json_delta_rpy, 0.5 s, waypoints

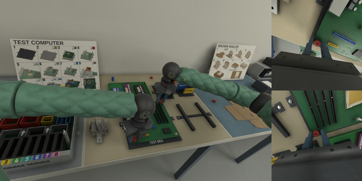R 711 -108 848, 0 0 -100, 12 99 -1, 28. L 494 107 848, 0 1 -100, 20 -98 -1, 28. Base. Camera 208 247 1380, 72 -27 -64, -23 -96 14

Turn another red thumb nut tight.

{"right": {"position": {"x": 0.1, "y": -1.1, "z": 0.7}, "rotation": {"roll": 0.5, "pitch": -0.4, "yaw": 63.4}}, "left": {"position": {"x": 0.6, "y": 0.2, "z": -0.1}, "rotation": {"roll": -0.2, "pitch": -0.2, "yaw": 63.9}}, "base": {"forward": 0.0, "left": -0.1, "turn_left": 0.0}}
